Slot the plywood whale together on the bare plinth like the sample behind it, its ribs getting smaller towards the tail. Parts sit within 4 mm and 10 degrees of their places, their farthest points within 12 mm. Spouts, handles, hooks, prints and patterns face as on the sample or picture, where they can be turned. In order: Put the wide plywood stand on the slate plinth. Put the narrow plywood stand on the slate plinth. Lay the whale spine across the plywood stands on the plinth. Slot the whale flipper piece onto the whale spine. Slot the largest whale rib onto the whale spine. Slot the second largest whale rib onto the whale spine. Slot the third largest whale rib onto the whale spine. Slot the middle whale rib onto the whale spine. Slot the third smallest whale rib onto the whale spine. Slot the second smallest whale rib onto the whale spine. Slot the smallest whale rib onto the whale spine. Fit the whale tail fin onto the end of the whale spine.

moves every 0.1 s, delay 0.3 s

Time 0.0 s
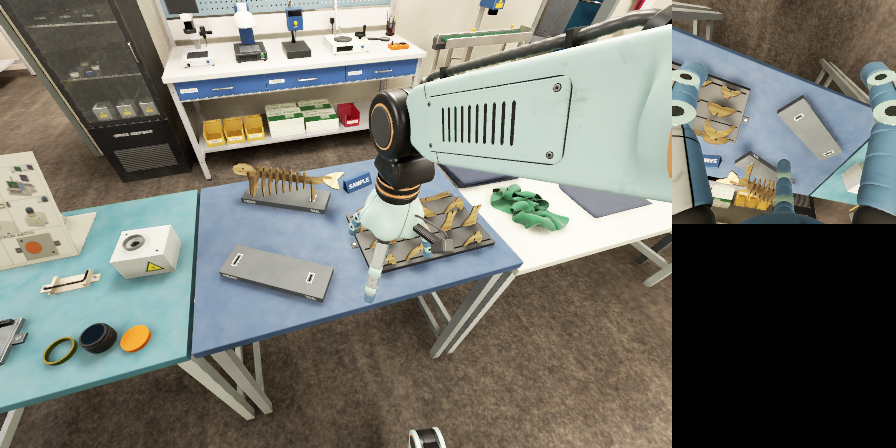C547 R521600325500600501401500485142t500418647i571541647m429541647e551508249

hold
B505501505
B518503517
B533506531
B544508541
B547509544
B540508538
B527505526
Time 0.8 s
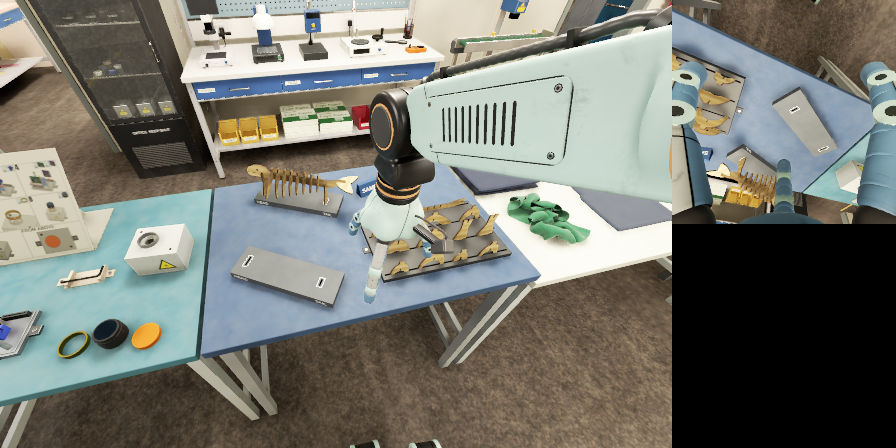C547 R520600325500600501401500485142t500418647i571541647m429541647e551508249

B511502511
hold
hold
hold
hold
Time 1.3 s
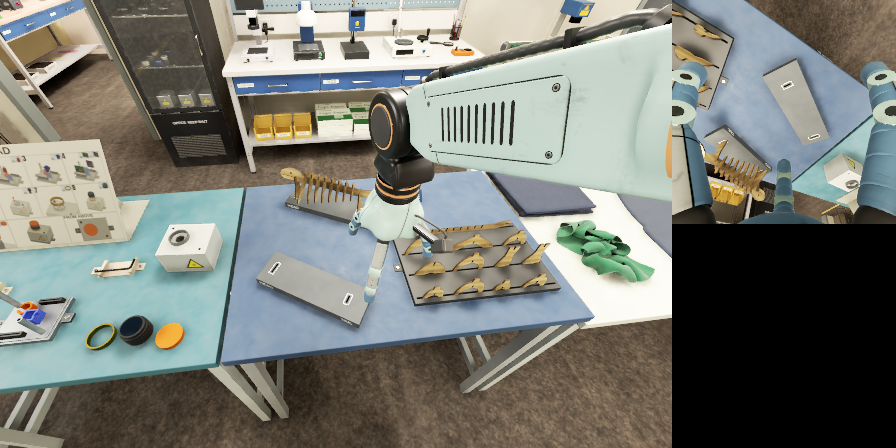C547 R521600324500600501401500485142t500418647i571541647m429541647e551508249

hold
hold
R501499500t500501500i499500500m501500500
R505498502t500512500i490494500m510494500
R512497505
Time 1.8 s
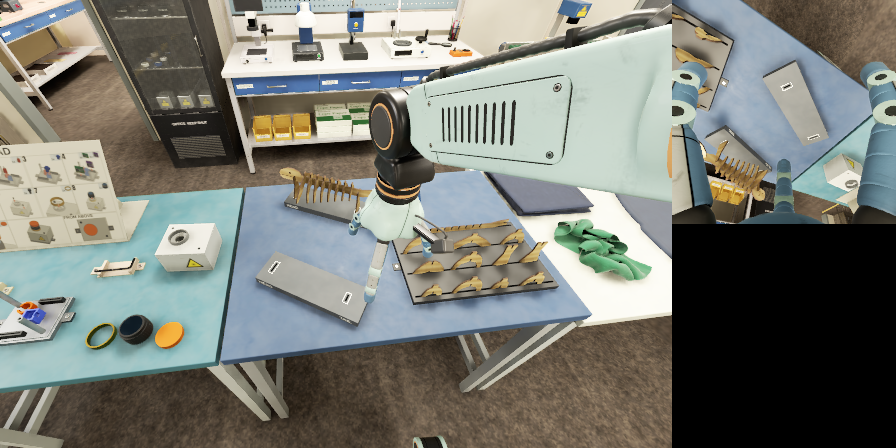C547 R521600325500600501401500485142t500418647i571541647m429541647e551508249

R525500509500503500500t500510499i491495499m509495499
R537504514500507500500t500507499i491495499m509495499
R546509518499514499500t500506500i490494500m510494500
R552513520499520498500t500505500i490494500m510494500
R553514521500523498500t500506500i489494500m511494500
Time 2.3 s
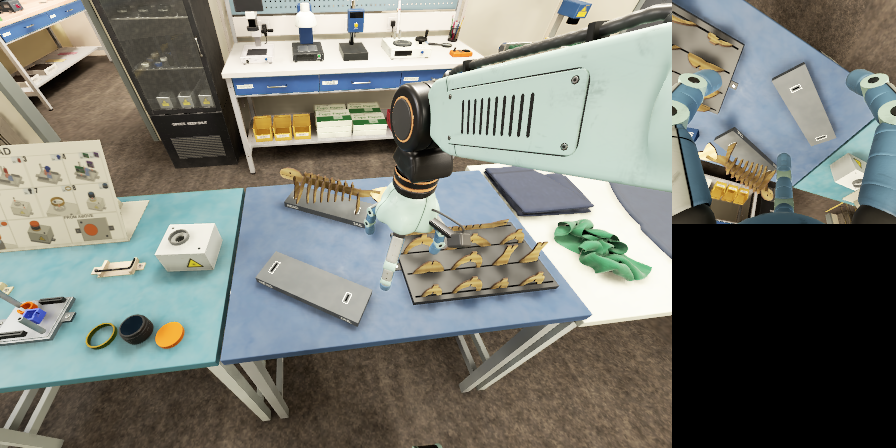C547 R531600329500600501401500490117t500433646i557533647m443533647e551508250

R553515520499525498500t500507500i490494500m510494500
R554516520499526498500t500508500i490494500m510494500
R554517521499525498500t500509500i490494500m510494500
R554517521499524498500t500509500i490494500m510494500
R554518521500525498500t500509500i490494500m510494500
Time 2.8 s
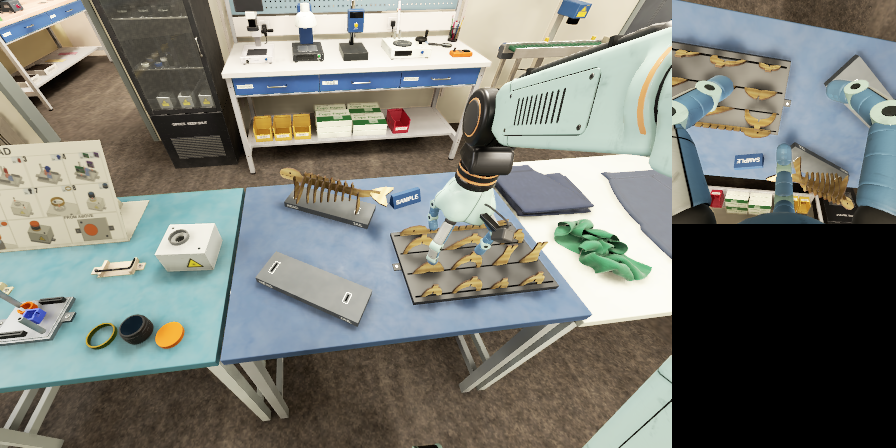C547 R560607340501600498405502533086t500443647i542524647m458524647e552510262

R554518521500525497500t500512500i490494500m511494500
R553517520499525497500t500512500i494497500m506497500
R553518520499525498500t500512500i495498500m505498500
R552519521499525498500t500512500i497498500m503498500
R553519521499525498500t500506498i489494496m511494496
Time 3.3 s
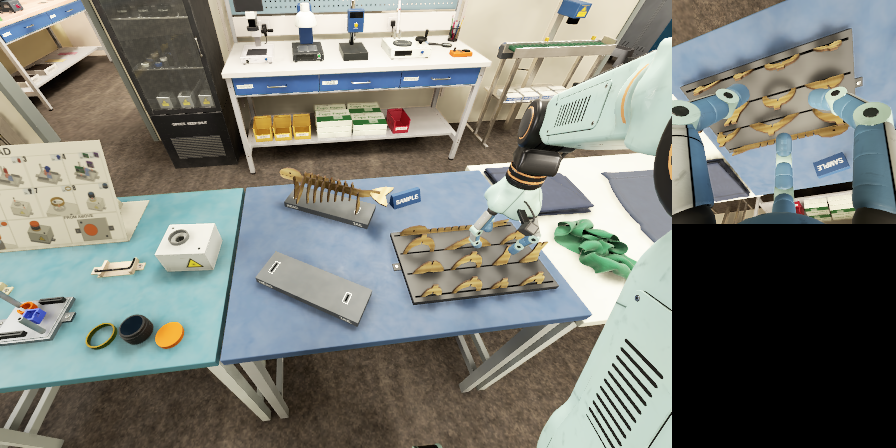C547 R589617351502600495431505572053t500460647i528516647m473516647e562518281

R553519520499524498500t500503500i499499500m501499500
R552520520500523498500t500508497i490494496m510494496
R551522520500523498500t500518493i481489490m519489490
R545521518500517498500t500501500i499500500m500500501
R538520515500510499500t500493504i511506505m489506505
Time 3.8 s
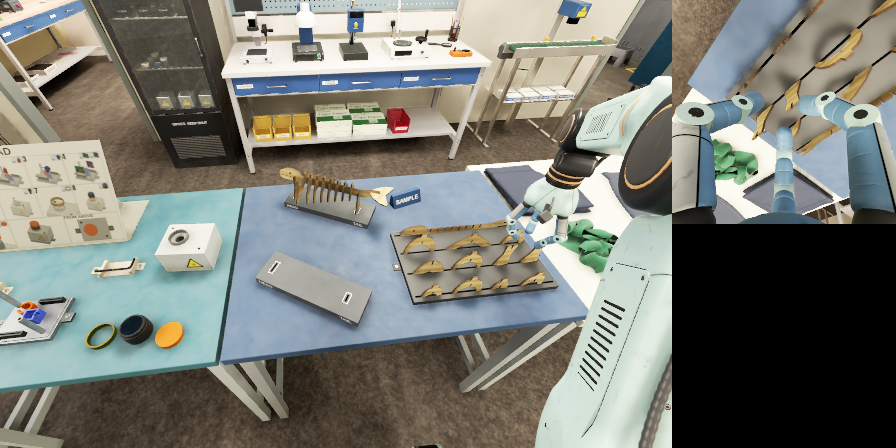C547 R618627363501600492470508595033t500472645i520512645m480512645e578533298

R526516510
R513512505
R505506502
hold
hold
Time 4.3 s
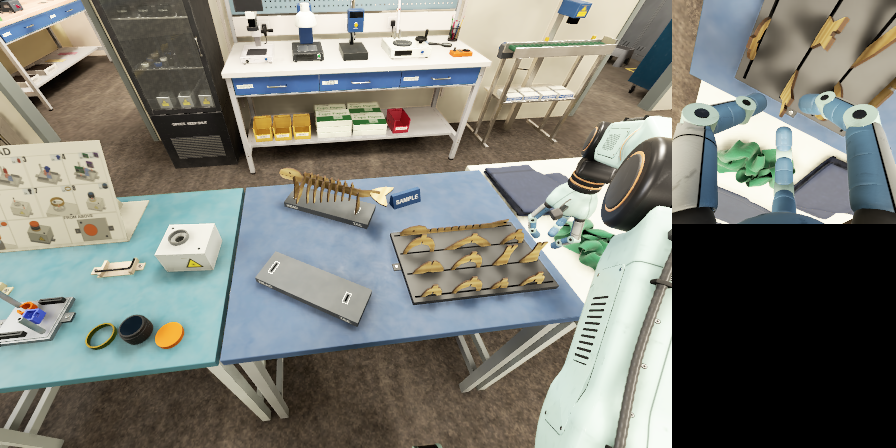C547 R635636370500600491487509599038t500472647i523513647m477513647e590549306

hold
R500502501t500506500i495497500m505497500
R500504502
R500507503t500506500i495497500m505497500
R500509504t500506500i495497500m505497500
R500511503500501499500t500506500i495497500m505497500
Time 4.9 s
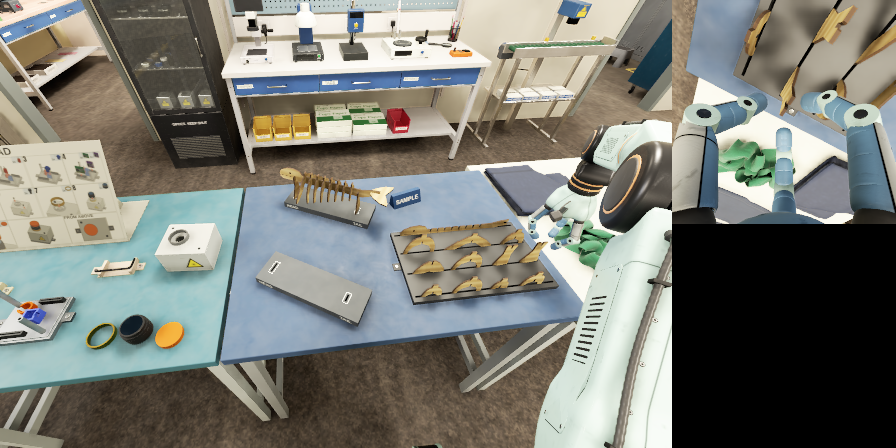C547 R636637370501600491487509599034t500475647i522512647m478512647e590549306

R500511501t500506500i495497500m505497500
R500508500500500500500t500506500i495497500m505497500
R500505500t500506500i495497500m505497500
R500503500t500506500i495497500m505497500
Rt500506499i495497499m505497499
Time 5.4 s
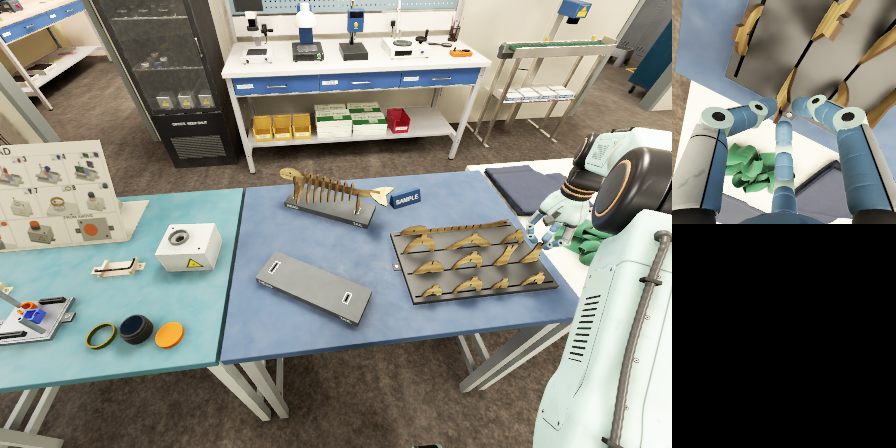C547 R636643371501600491488509599015t500485647i514508647m486508647e591552308

Rt500500499i494497499m501499499
Ri496497499
Rt500506497i496497497m505496497
Rt500510496i496496496m508495496
hold
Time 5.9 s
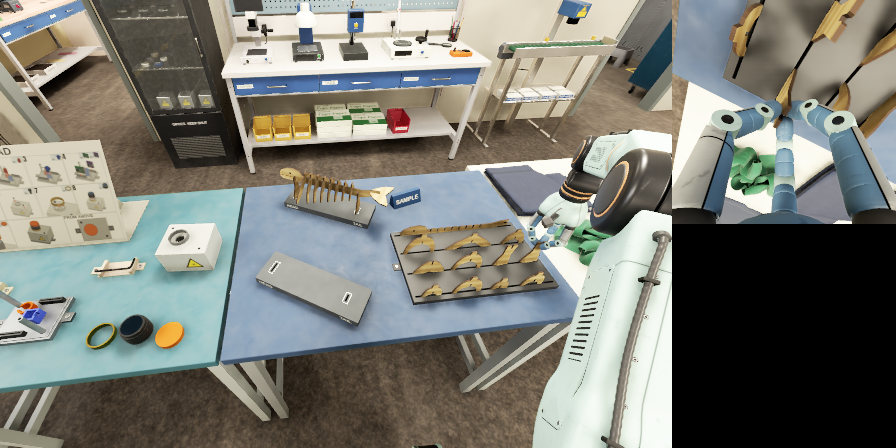C547 R636644371501600491488509599006t500488647i507505647m490506647e591553308

Rt500507497i496495497m505495497
Rm504494497
R500499500t500507497
R500497500
R500495500
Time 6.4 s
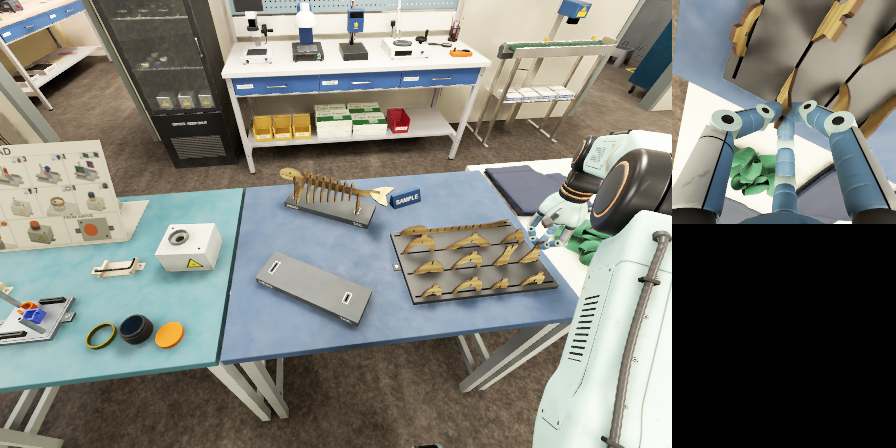C547 R636644371501600491488509599002t500490647i507506646m493506646e591553308

R500491500i497494498m503494498
R500488500
R500490500
R500494500
R500497500
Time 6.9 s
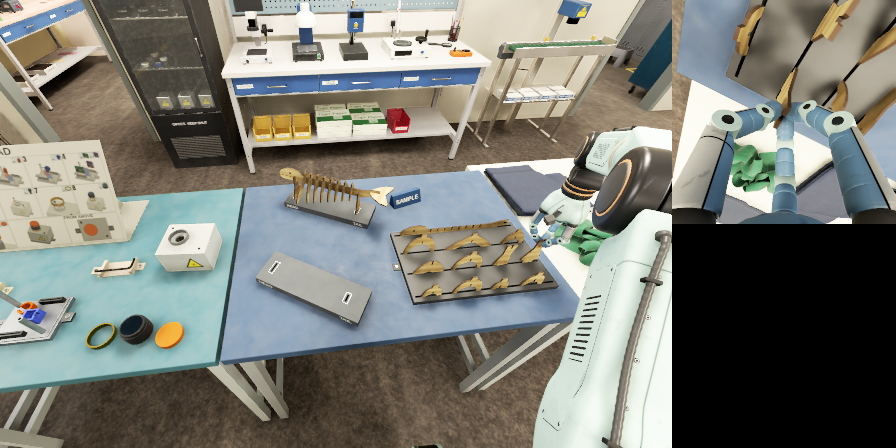C547 R636640371501600491488509599002t500490647i507505646m493505646e591551307

hold
hold
R500493500
R499485500
R494472500500499500500t500508496i498494497m502494497
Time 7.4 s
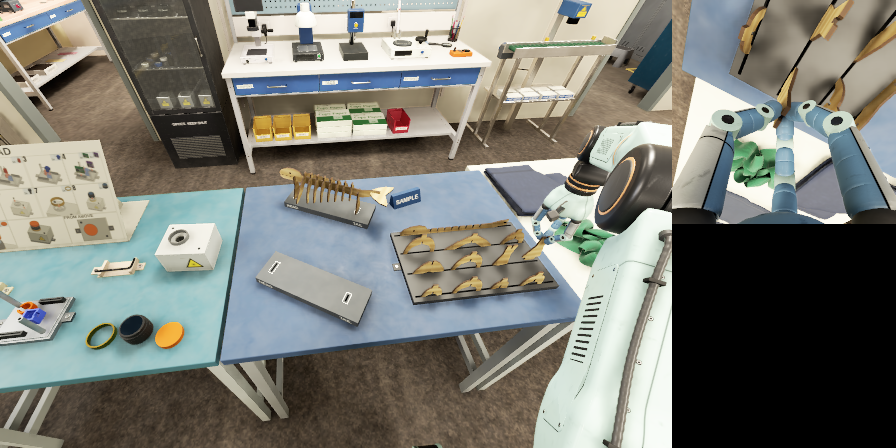C547 R636638371501600491488509599002t500490647i507505646m493505646e590551307

R487462500500498500500
R475458499500496500500
R462459499500493500500
R451467499500491500500
R445476498500490500500
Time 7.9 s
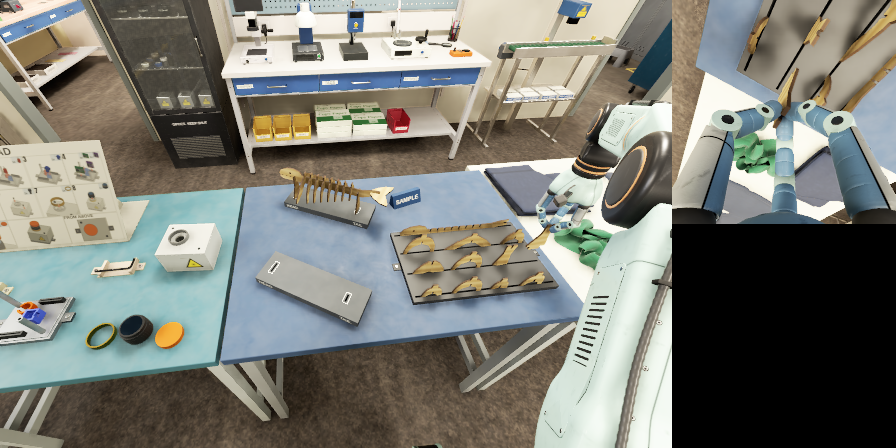C547 R630622371502600492485508598002t500490647i507505646m493505646e585543303

R443486498500490501500
R441492498500490501500
R440497498499490500500
R440500498499490500500
R441503498500490501500
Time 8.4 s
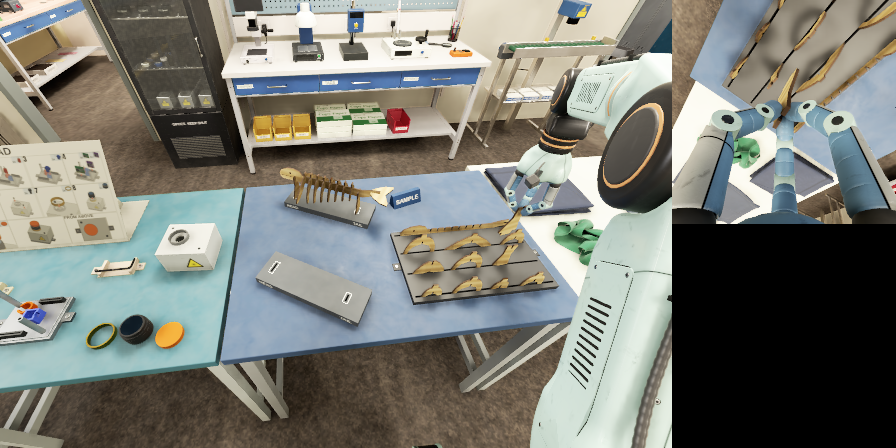C547 R600611370503600493467508594002t500490647i507505646m493505646e569529295

R441505498500490501500
R441507498500490500500
R441509498500490500500
R441510498500490501500
R442510497500491501500
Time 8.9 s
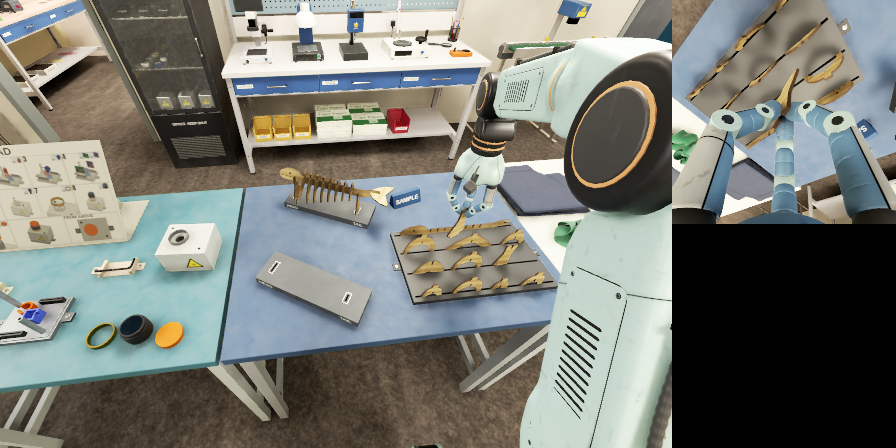C547 R567612368506600493449509586002t500490647i507505646m493505646e555524291

R441510497500490501500
R441510498500490501500
R442510498500490500500
R441510498500490500500t500509495i499495498m502494498
R441510498500490501500
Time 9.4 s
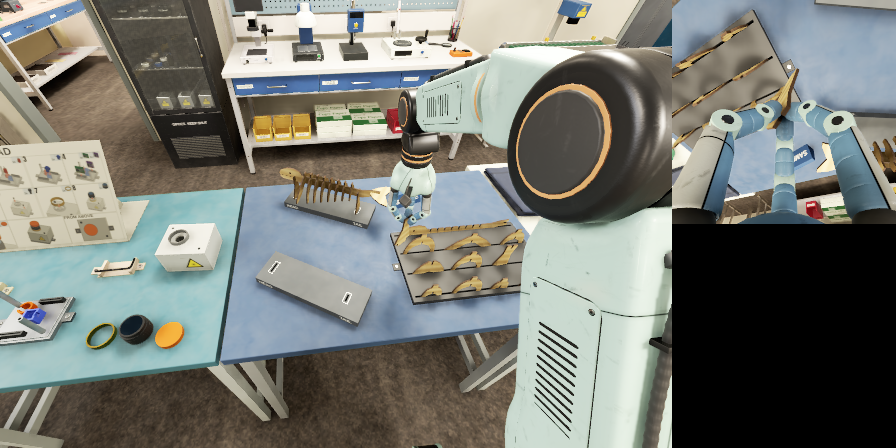C547 R535618366507600495434508575002t500490647i507505646m493505646e544524291

R442511498500490501500
R442511498500490501500
R441512498500490501500
R441512498500490500500
R443512498501490500500
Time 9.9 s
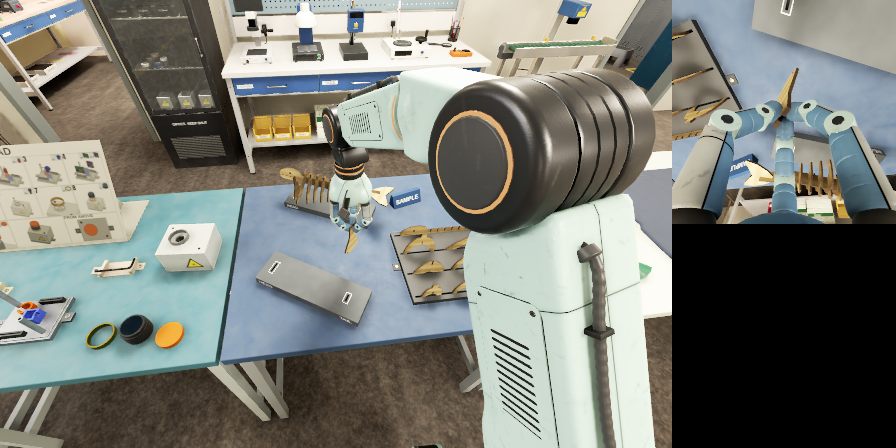C547 R502624365508600496421509561002t500490647i507505646m493505646e531530294

R442513498501491501500
R444514497500493501500
R448515498500495501500
R457514499500497501500
R471512499
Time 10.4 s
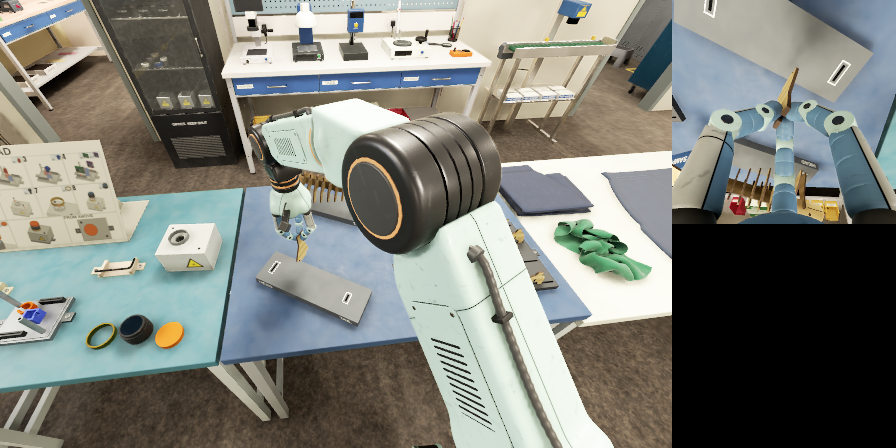C547 R470631363509600498412509546002t500490647i507505646m493505646e514542299

R485510499
R494506500
R498504500
hold
hold
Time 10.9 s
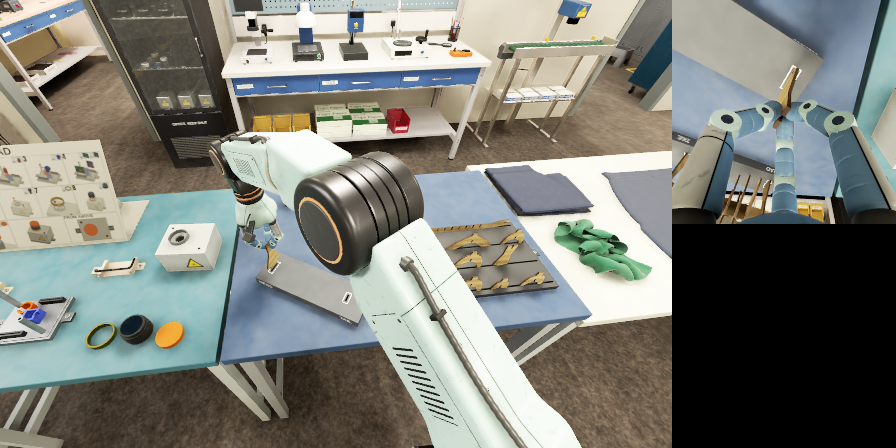C547 R456637363508600498410509544002t500490647i507505646m493505646e505551301

R501500500
hold
hold
hold
R500501500
R499503501500500499500
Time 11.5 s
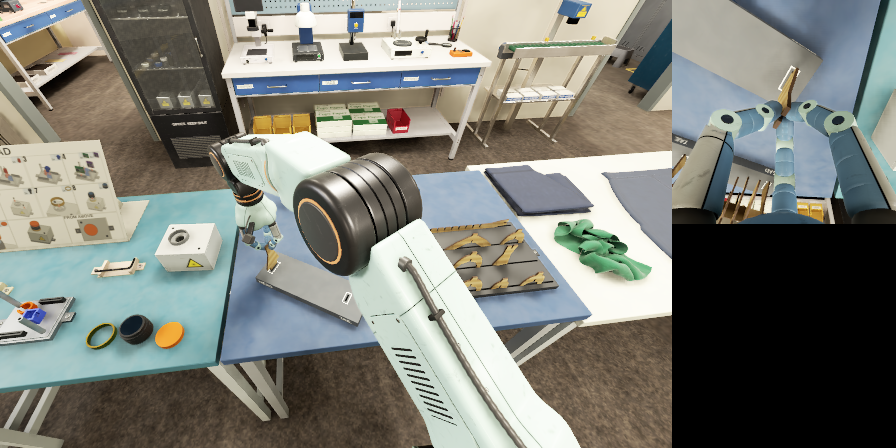C547 R456637363508600498410508544002t500490647i507505646m493505646e505551301

R499504501
R499504501500500499500
R500504501
R500504500
R500504500
R500503500
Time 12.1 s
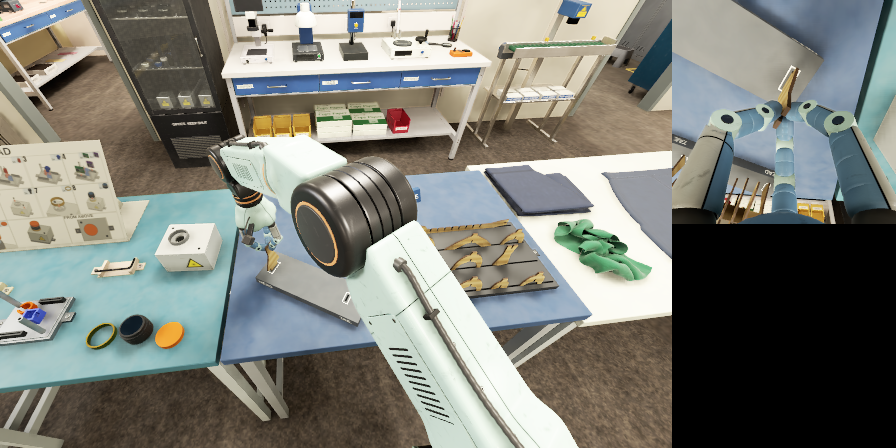C547 R455639363509600498411510544002t500490647i507505646m493505646e504553302

R500502500
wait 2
R500503500t500514493i494491495m507491495
R500505500t500518490i488487490m513487490
R500507500t500519490i487487490m513486490
R500509500500500499500t500518490
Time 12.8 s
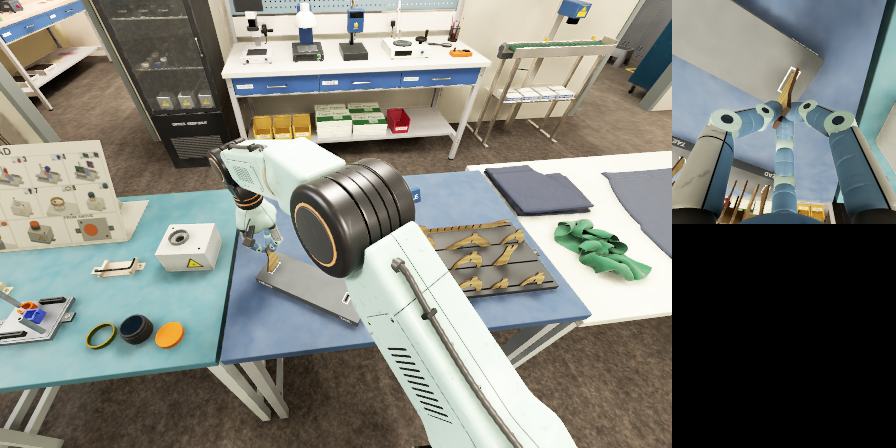C547 R455640363509600498411509544002t500490647i507505646m493505646e504553302

R500509500
R499509500i488487491
hold
R500505500500499500500
R501505500
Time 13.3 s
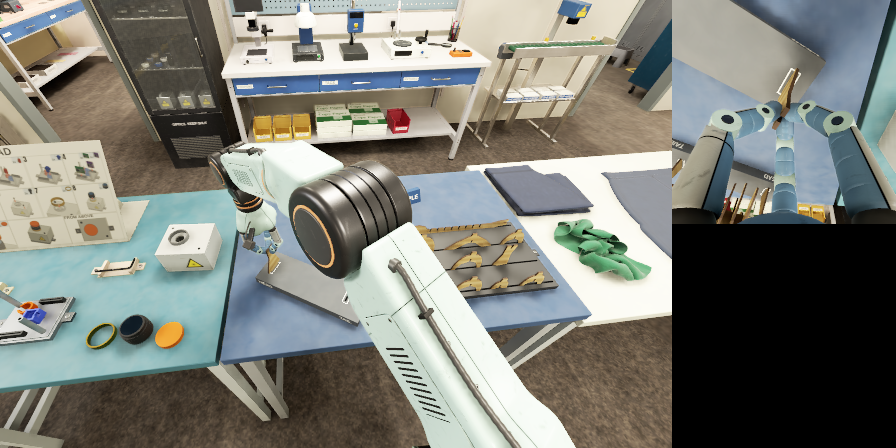C547 R455642363510599498411510544001t500490647i506504645m494505645e503554303

hold
Rt500514492i491491493m509491493
R500502500t500505498i497496498m503496498
R500500500t500499500i501500500m499500500
Rt500497500i503501500m497501500
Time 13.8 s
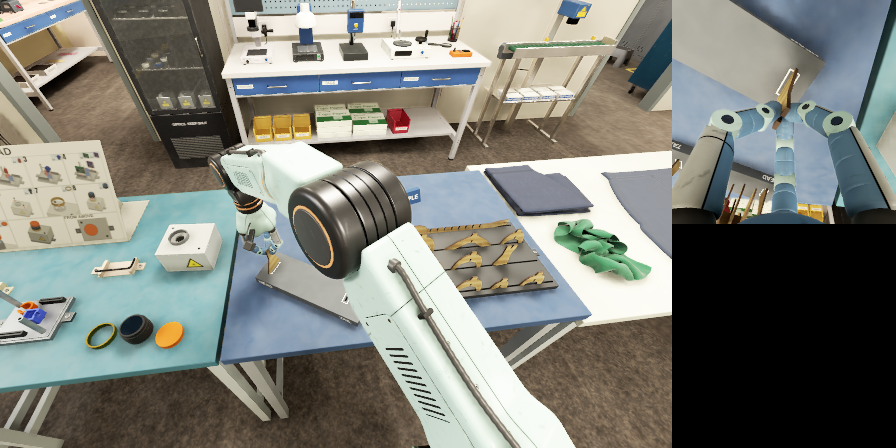C547 R455643363510600498410510543001t500490647i506505645m494505645e503554303

R500500500t500495500i504502500m496502500
R500494500t500484499i516509500m484509500
R501485500t500484499i517509500m483509500
R506473501500501500500t500490500i512506501m488506501
R514465501500503500500
R532470501500506500500
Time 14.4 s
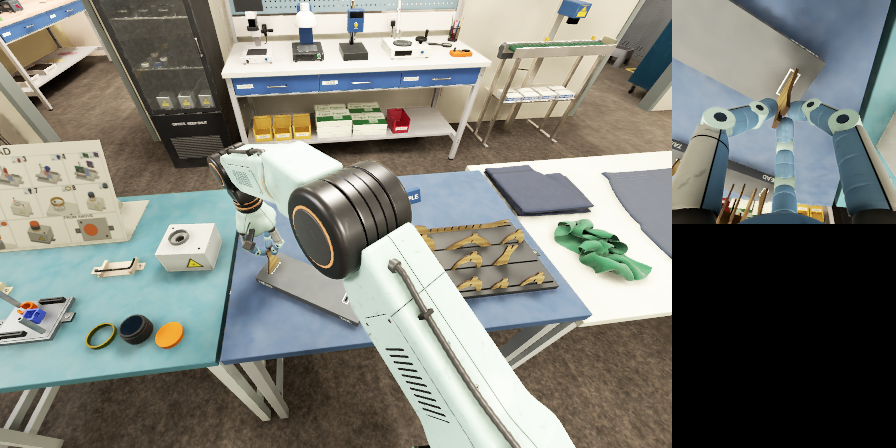C547 R455641363510599498410510543023t500478647i516510646m485510646e504553302

R550482501500509500500
R559492501500511500500
R560499501499511500500
R559501501499511500500
R560502502500512500500
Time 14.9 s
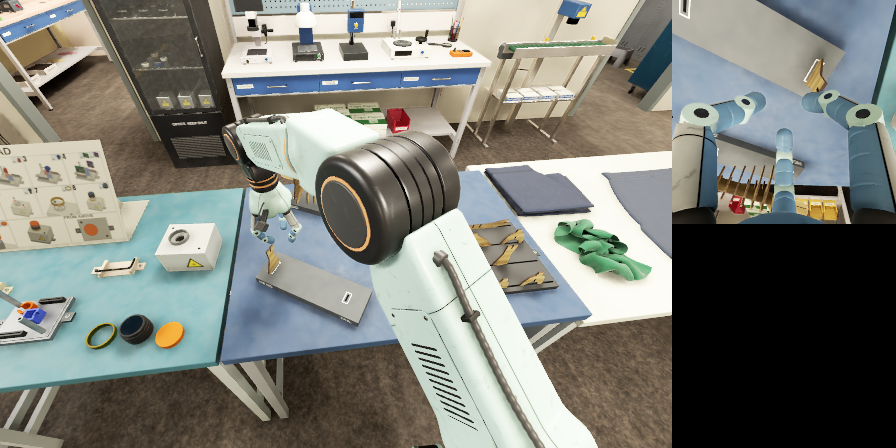C547 R472627364509600498415509553040t500472647i524514647m476514647e517538298

R561502501500512500500
R561502501500512500500
R560501502500511499500
R560501502500511499500
R560502501500512500500
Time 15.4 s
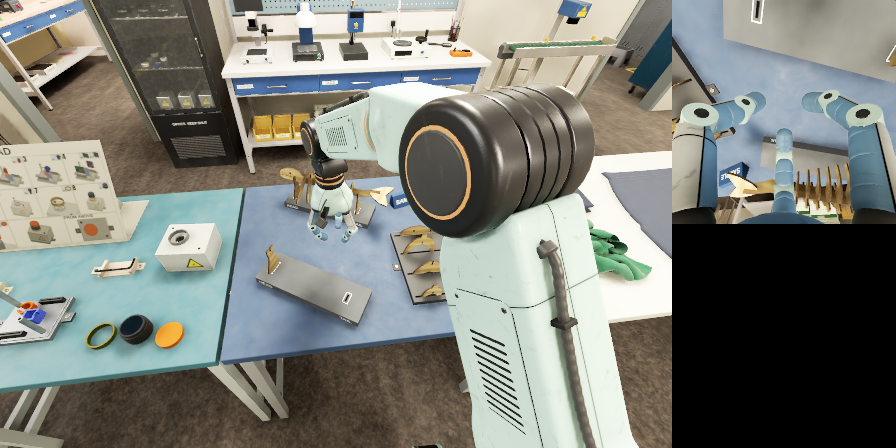C547 R505628364507600495429509570040t500472647i524514647m476514647e533529295

R560502501499512500500
R560502501499511500500
R559502502500511499500
R559502502500512499500
R559502501500512500500
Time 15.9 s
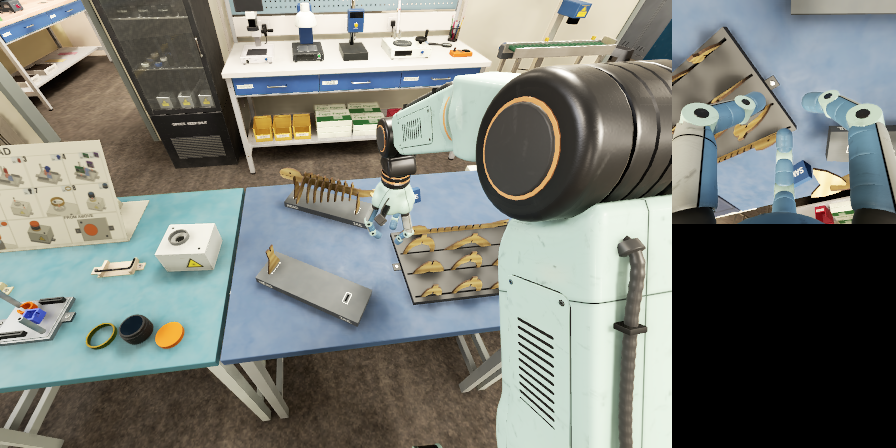C547 R539629366505600493446509584040t500472647i524514647m476514647e547526294

R560502501500511500500
R561502501500511499500
R560503501500512499500
R560503502500512500500
R559502502500511500500
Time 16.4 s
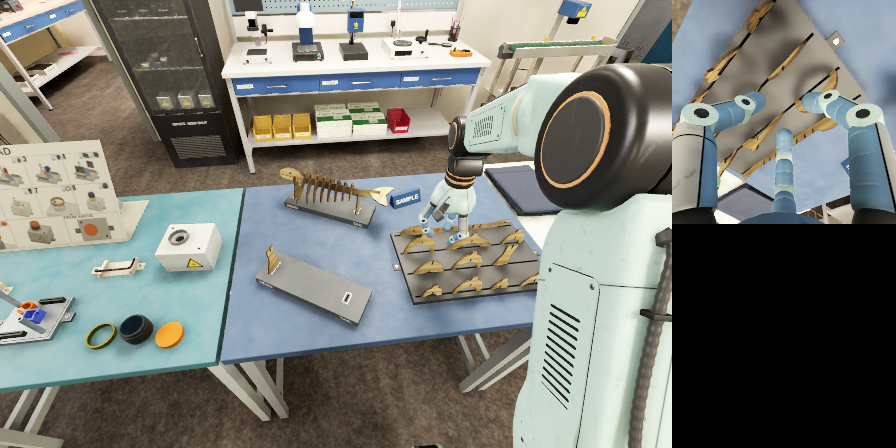C547 R572630367503600492466509594040t500472647i524514647m476514647e559528297

R558503501500509499500
R554506501500507499500
R544509501501504500500
R527511500
R511512500500500499500
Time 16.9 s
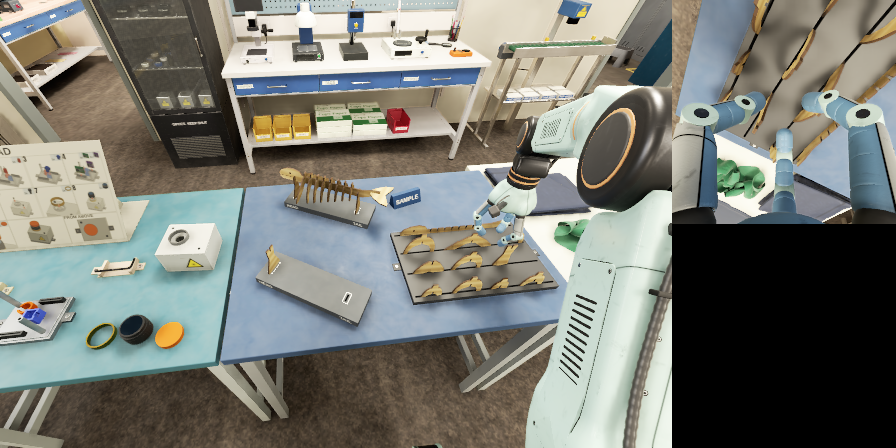C547 R605632368501600491485509598040t500472647i524514647m476514647e574536301

R502508500
hold
hold
R500503501t500506500i496498500m504497500
R500507502
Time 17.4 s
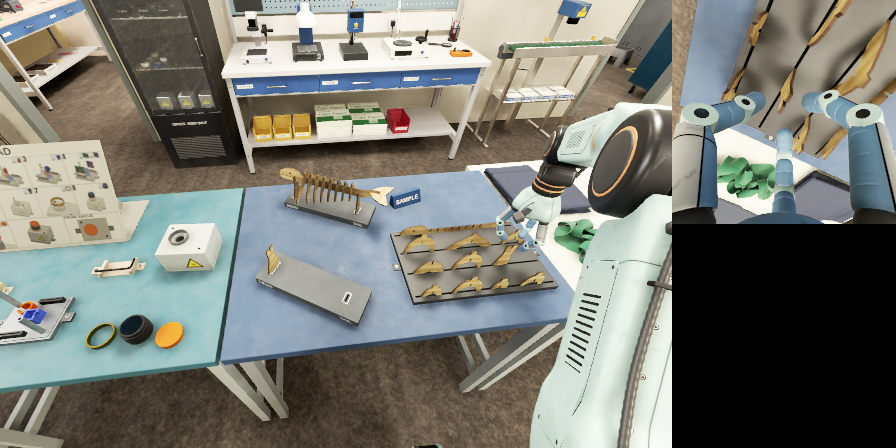C547 R615637368501600491488509599040t500472647i524514647m476514647e579539303

R500512502t500506500i496497500m504497500
R500514501t500506500i496497500m504497500
R500512500t500506500i496497500m504497500
R500509500t500506500i496498500m505498500
Rt500506500i495498500m505498500
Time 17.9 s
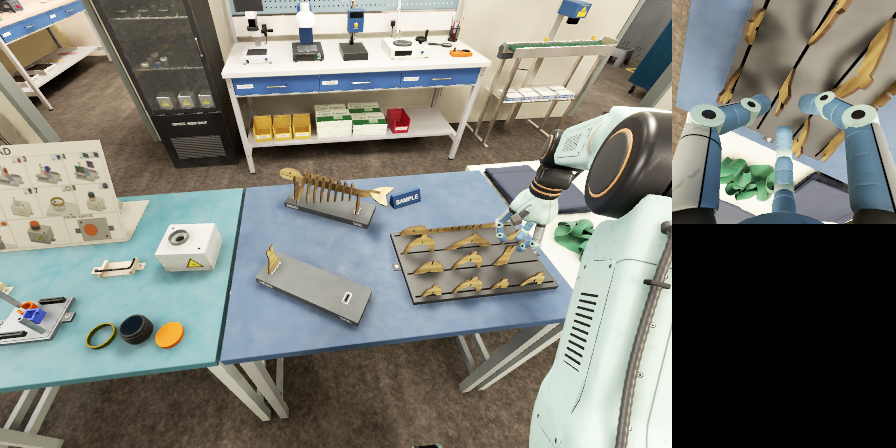C547 R615641369501600491487509599029t500478647i520512647m480511647e579541305

Rt500506500i495498500m505498500
Rt500506500i495497500m505497500
Rt500506500i495497500m505497500
Rt500502500i495497500m505497500
Ri495497499m500499499
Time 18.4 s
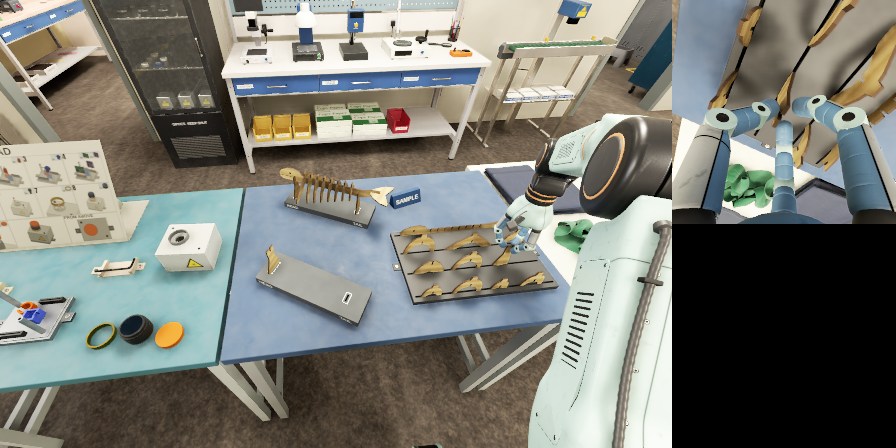C547 R615644369501600491487509599012t500488647i514508647m487508647e579542305

Rt500500499i494496499
Ri497497499
Rt500507497i497497498m506496498
Rt500510496i495496496m509494496
hold
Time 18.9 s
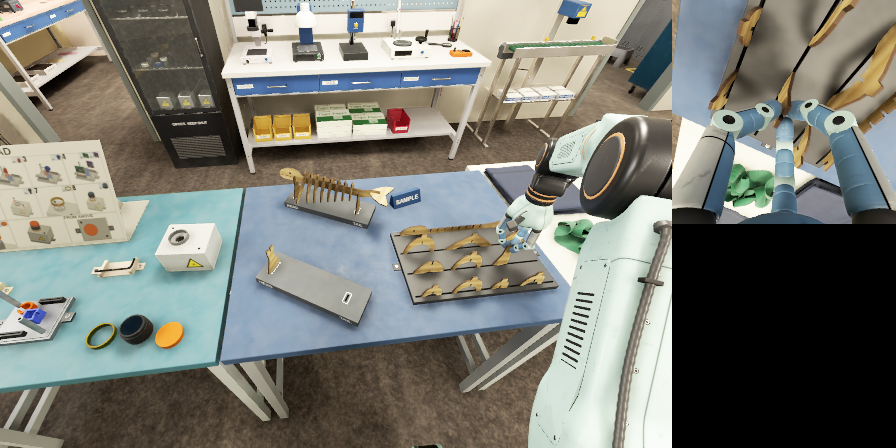C547 R615644369501600491487509599006t500488648i508506647m489507647e579542305

Ri495495496m505495497
R500498500
R500495500i496494497m504494498
R500491500
R500488500
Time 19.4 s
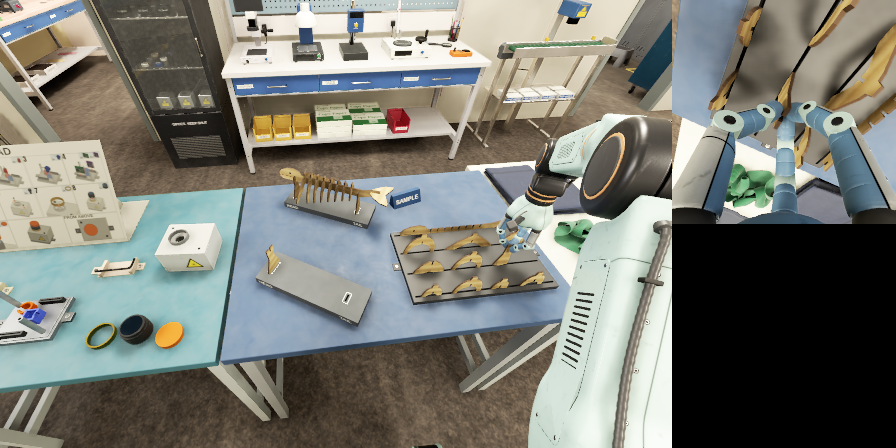C547 R615644369501600491487509599002t500490647i507506646m493506646e579542305

R500490500
R500493500
Ri497494497m503493496
R500499500
hold
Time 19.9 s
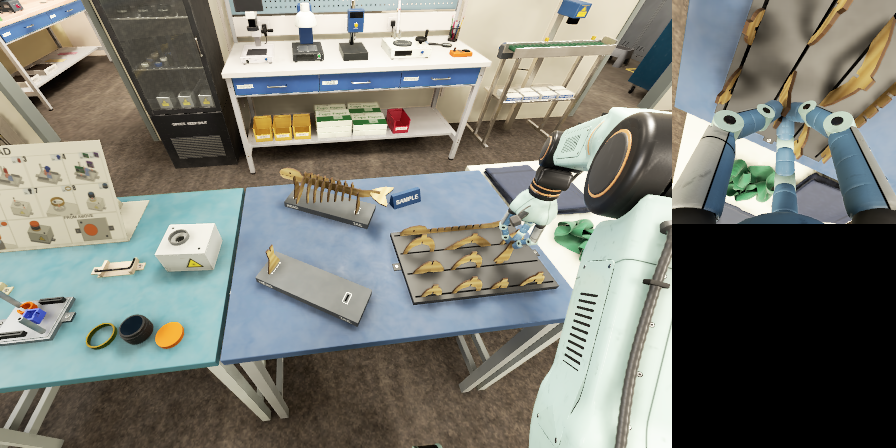C547 R615639369501600491487509599002t500490648i507505646m493506647e579540304

hold
R499494500
R498486500
R493474499500498500500
R486465497500496500500
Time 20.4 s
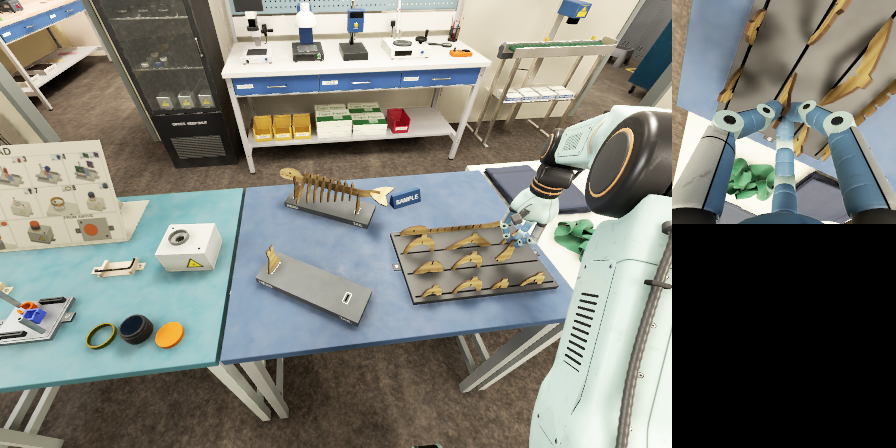C547 R615638368501600491487509599002t500490648i507505646m493505646e578539303

R473463493500492500500i498494498m502493498
R460468490500488500500
R450477488500485500500
R445487486499484500500
R444495486499485500500
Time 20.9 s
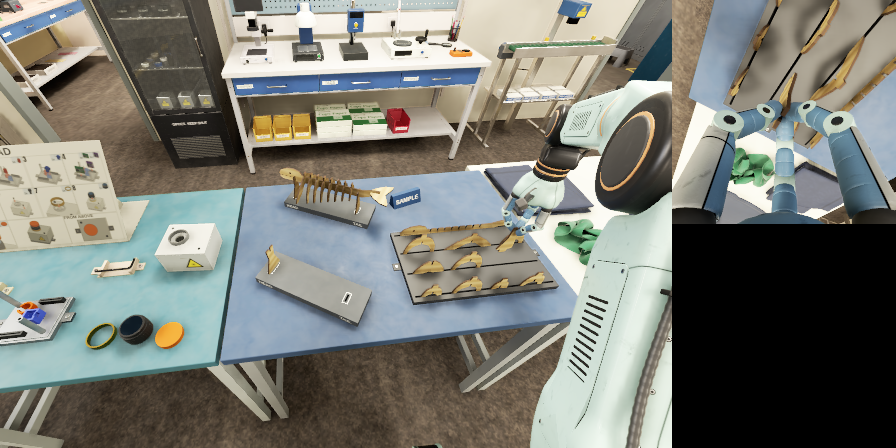C547 R606622366502600492478508597002t500490648i507505646m493505646e570529295

R444501486499485500500
R444505486500485500500
R444507486500485500500
R444509485499485500500
R444511485499485500500
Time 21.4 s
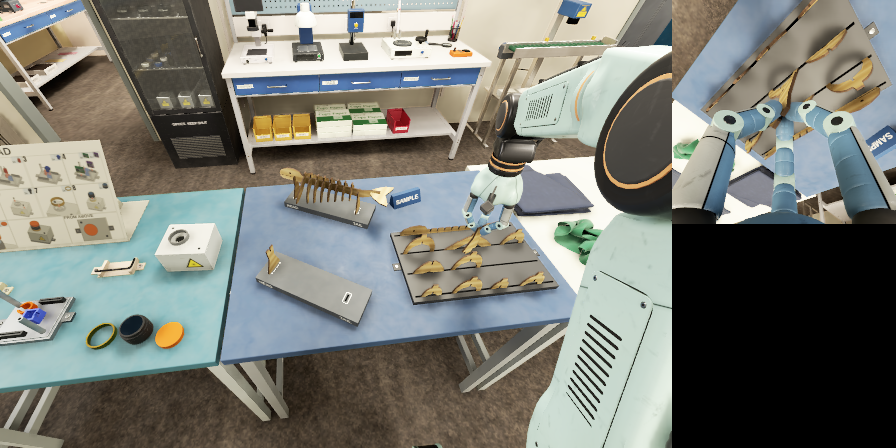C547 R579617359506600493454509588002t500490648i507505646m493505646e558521286

R445512486500485500500
R446513487500485501500
R446513486499485501500
R446514486499485500500
R446515486500485500500
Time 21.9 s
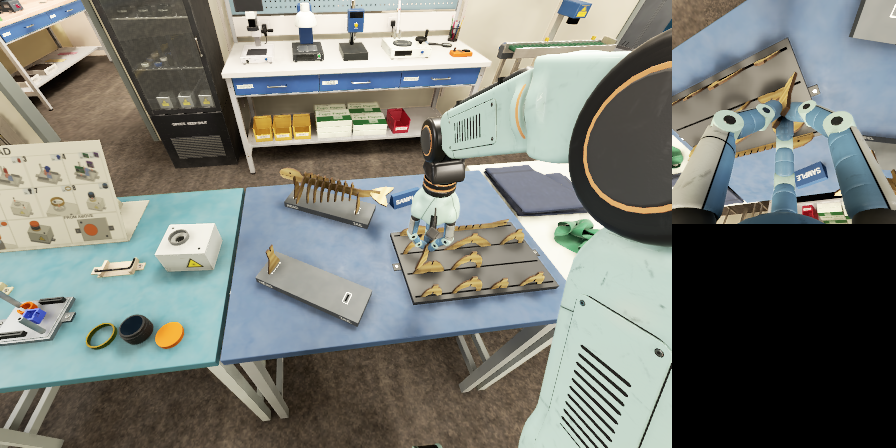C547 R545623350509599495428510569002t500490648i507505646m493505646e547517279

R446516486500486501500
R452516488499490501500
R461515491500494500500
R475513494
R486511496
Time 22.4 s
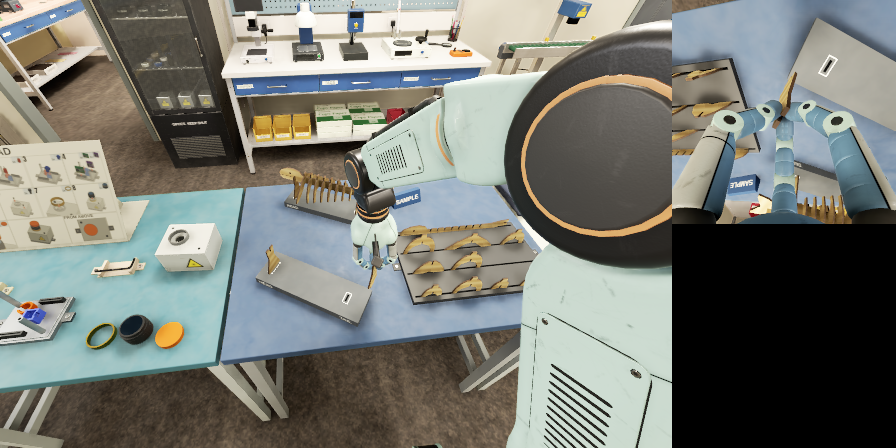C547 R515632342511599497412511547002t500490648i507505646m493505646e536519281

R495507499
R499503500
R500502500
hold
hold
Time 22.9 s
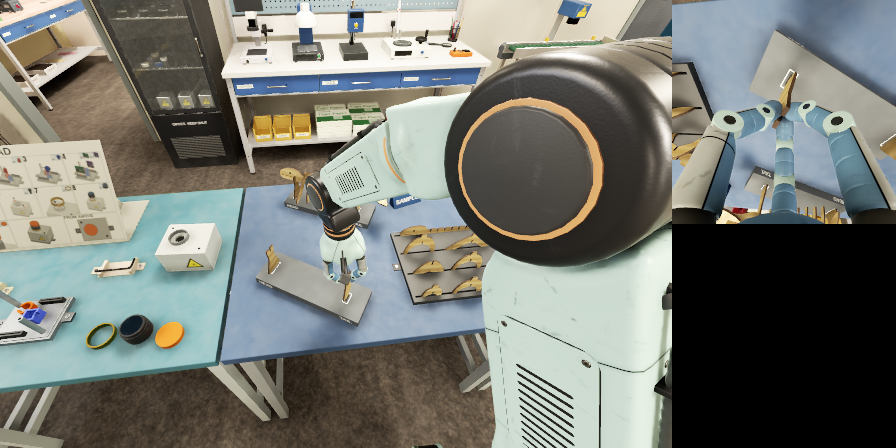C547 R505637340511599497411511544002t500490648i507505646m493505646e532521283

hold
R501501500499499500500
R501503501
R500504501
R500504501
R501504500
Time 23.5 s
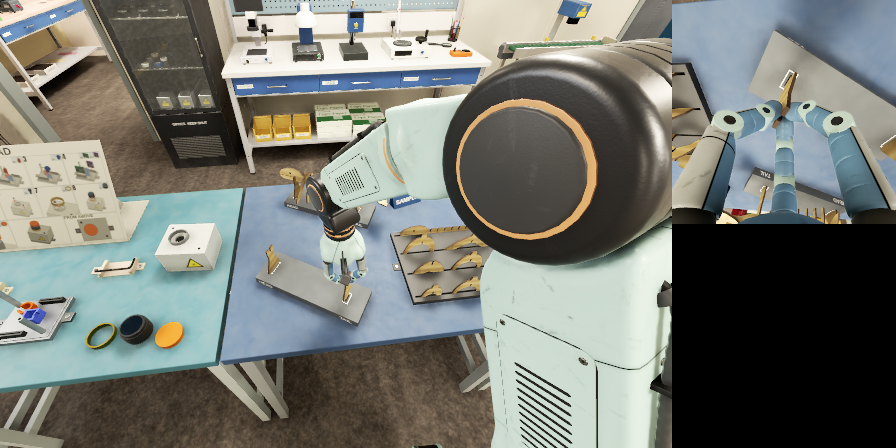C547 R505638340511599497410511543002t500490648i507505646m493505646e532522284

R501504500
hold
hold
hold
R500503500t501514492i493491495m507490494
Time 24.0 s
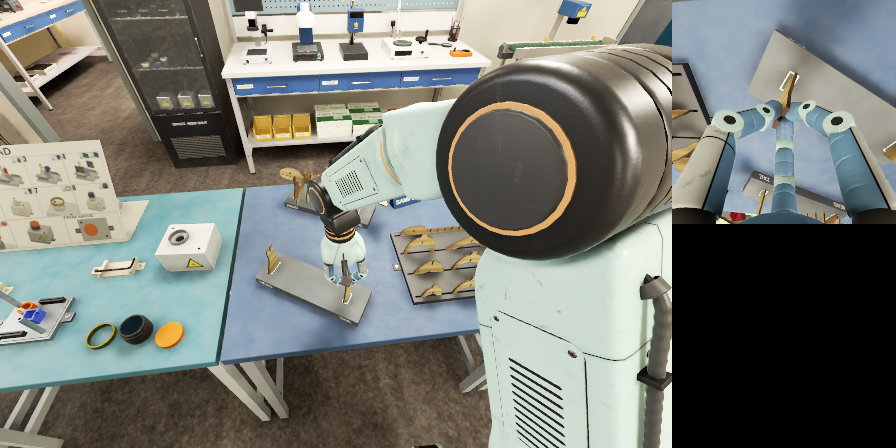C547 R506640340511599497410511543002t500490648i507505646m493505646e532522285

R499505500500499500500t501518489i488487490m514486489
R499507500t501519489i487487489m514486488
R500510499500500499500t501518490i488487490
R500511499i484489488m516489488
R500508500t500517490
Rt500517491
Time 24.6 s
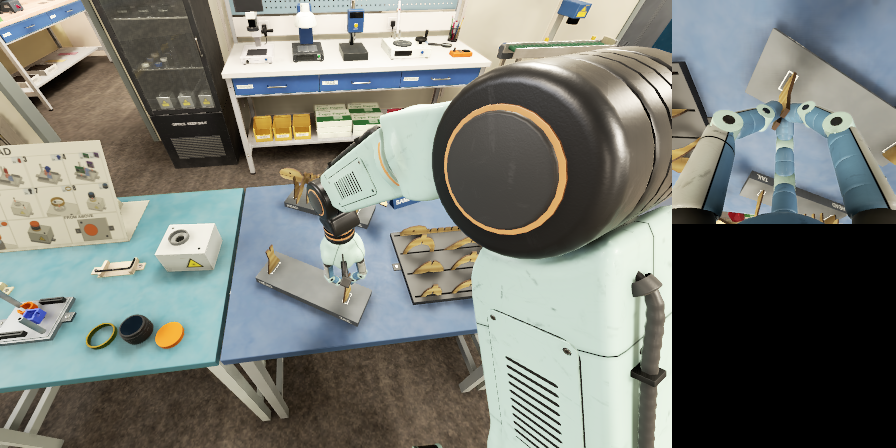C547 R505642340511599497410512542000t500490647i506505645m494505645e531523286

hold
hold
R502504499
hold
R502504499
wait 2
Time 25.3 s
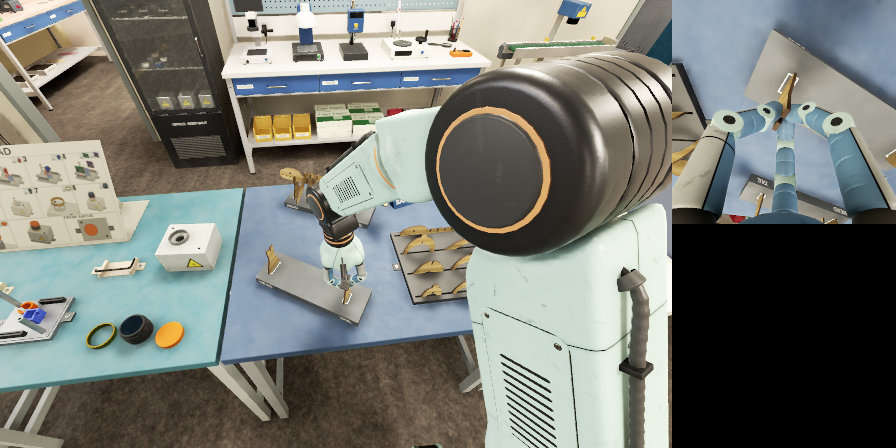C547 R505643340512599497410512542000t500491647i505505645m494505645e531524286

R500502500t500513494i488491492m512491492
R500501500t500504498i496497498m504497498
R500501500t500499500i501500500m499500500
R500500500t500497500i503501500m497501500
R500494500t500495500i504502500m496502500
R501486501t500483499i514507500m485507500
R506474504500502500500t500483499i516508501m484508501
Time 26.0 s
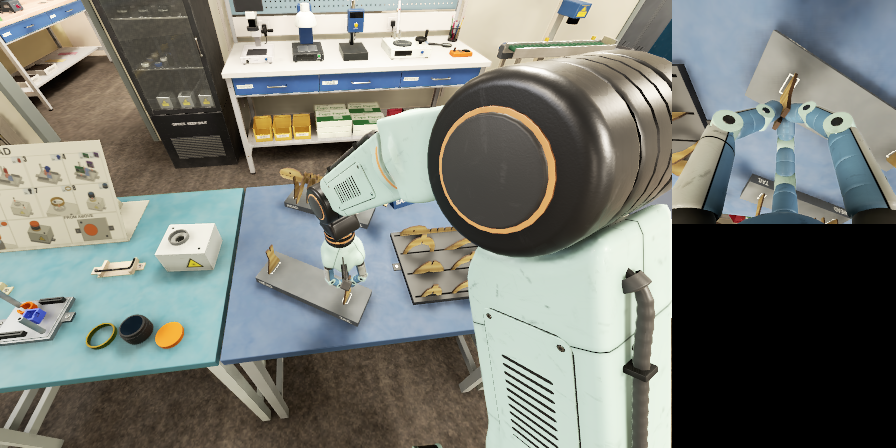C547 R506643340512599497410512542003t500489647i507506646m493506646e531523286

R513467509500505500500t500489500i513506501m488506501
R528476520500510501500t500497500
R542489531501515501500m498500500
R549501535501517501500i501500500
R549508534501517500500
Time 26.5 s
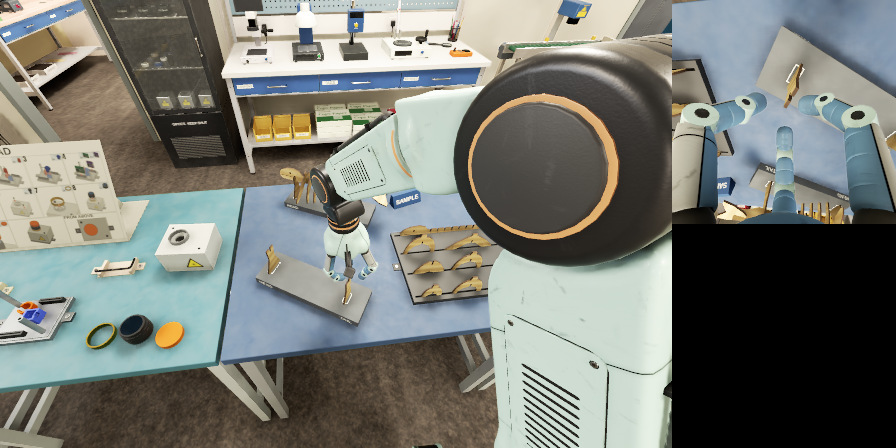C547 R510631343511599497413511547038t500471647i523514647m477514647e536520282

R549510535501517500500
R548510535501517501500
R550511535501517501500
R550511535501517500500
R549510534501517500500
